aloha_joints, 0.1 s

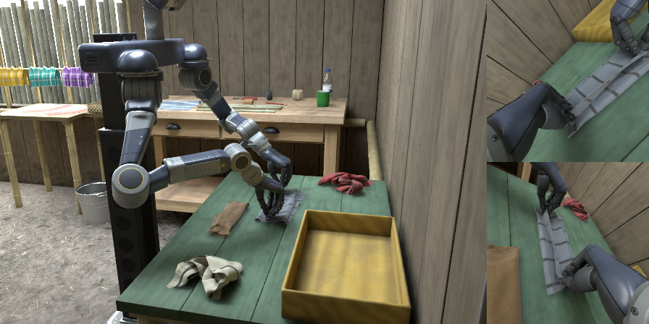R joints 69 46 -101 105 55 -54 -11, 431 -117 35, 0 6 -100, 67 74 5, 0, tips 13 39 125, 18 52 126, 4 51 126, -13 46 122, -28 49 109. L joints 65 43 -114 114 6 -60 53, 434 94 36, 13 -6 -99, -96 25 -14, 0, tips 15 -41 125, 22 -51 126, 3 -47 125, -12 -47 121, -28 -49 110. Torso joints 571. Base. Camera 684 -1299 580, -26 92 -30, 96 26 -2
[1.141, 0.758, -1.991, 1.984, 0.103, -1.040, 0.918, 0.00, 0.015, -0.041, 0.125, 0.022, -0.051, 0.126, 0.003, -0.047, 0.125, -0.012, -0.047, 0.121, -0.028, -0.049, 0.110, 1.206, 0.810, -1.754, 1.833, 0.955, -0.942, -0.197, 0.00, 0.013, 0.039, 0.125, 0.018, 0.052, 0.126, 0.004, 0.051, 0.126, -0.013, 0.046, 0.122, -0.028, 0.049, 0.109, 0.571, 0.000, 0.000, 0.000]

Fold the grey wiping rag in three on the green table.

[1.192, 0.740, -2.049, 1.987, 0.025, -0.994, 0.943, 0.00, 0.018, -0.068, 0.112, 0.019, -0.033, 0.118, 0.005, -0.040, 0.121, -0.012, -0.047, 0.121, -0.028, -0.050, 0.110, 1.211, 0.804, -1.763, 1.825, 0.950, -0.934, -0.204, 0.00, 0.018, 0.066, 0.114, 0.020, 0.035, 0.120, 0.005, 0.044, 0.122, -0.013, 0.046, 0.122, -0.028, 0.049, 0.109, 0.571, 0.000, 0.000, 0.000]
